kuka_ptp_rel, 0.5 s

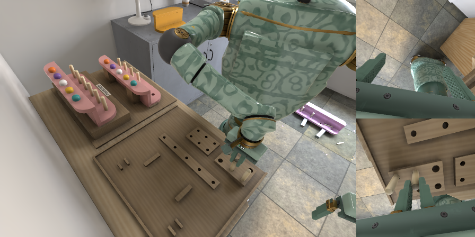R joints 101 12 -113 99 115 -80 130, 415 -14 89, 1 0 -100, -36 -93 0, 14. L joints 76 49 -74 95 114 -112 81, 498 278 111, 0 0 -100, 0 -100 0, 110. Torso joints 367. Base. Camera 797 -83 638, -63 -25 -74, -42 91 5

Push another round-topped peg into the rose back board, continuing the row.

R: PTP_REL {A1 9.12, A2 6.52, A3 4.19, A4 7.26, A5 10.35, A6 -6.55, A7 0.96}
R: GRIP(0.3)
L: PTP_REL {A1 -0.28, A2 -0.16, A3 -0.01, A4 -0.23, A5 -0.31, A6 0.22, A7 -0.20}
SET_torso({t1 1.9})
